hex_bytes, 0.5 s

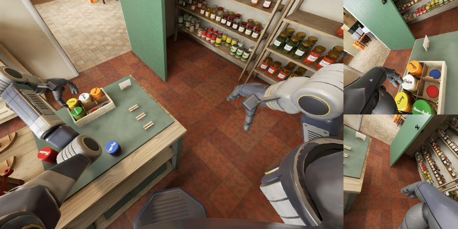R 215 379 269, 0 100 0, -18 0 98, 96, tips 15 -12 123, 21 106 124, 4 106 125, -13 107 122, -28 104 102. L -462 502 430, 0 100 1, -8 0 -100, 67, tips 15 -6 124, 24 -87 125, 6 -87 125, -10 -40 66, -21 -39 60. Base. Camera 1428, 0 83 56, 100 0 0

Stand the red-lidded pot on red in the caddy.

800800800800800800000800800800800800800800800800800800800800800800753D937FD8008008004DB800800800800800800800800800800800800800800800800800800
